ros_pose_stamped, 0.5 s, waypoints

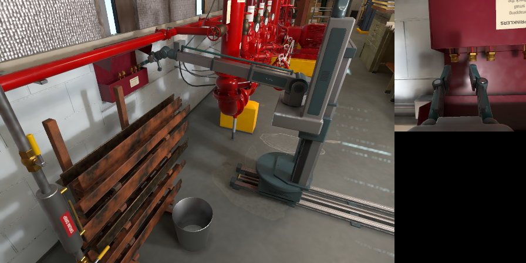R 1176 91 971, 89 -3 -46, 4 100 0, 34. Base. Camera 74 1539 1464, 34 -77 -54, -91 -41 0
pose: {position: {x: 1.1755, y: 0.0914, z: 0.9710}, orientation: {x: 0.016, y: 0.853, z: -0.008, w: 0.522}}
gripper: {position: 0.0338}
base: {forward: 0.0000, left: 0.0000, turn_left: 0.000}

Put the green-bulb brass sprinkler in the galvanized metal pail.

pose: {position: {x: 1.2351, y: 0.0739, z: 0.9483}, orientation: {x: 0.032, y: 0.857, z: -0.017, w: 0.514}}
base: {forward: 0.0001, left: 0.0000, turn_left: 0.000}
